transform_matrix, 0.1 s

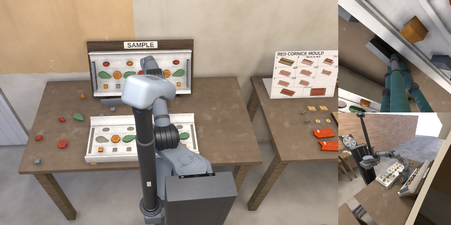R 680 142 43, 0 0 -100, 99 -15 0, 22. Base. Camera -488 156 1314, 64 -7 -76, -9 -100 2
matrix: 0.155 0.988 0.004 0.680 0.988 -0.155 0.002 0.142 0.003 0.003 -1.000 0.043; gripper: 0.022
base: 0.000 0.000 0.000

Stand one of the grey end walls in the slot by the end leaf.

matrix: 0.274 0.962 0.004 0.673 0.962 -0.274 0.002 0.135 0.003 0.003 -1.000 0.072; gripper: 0.013
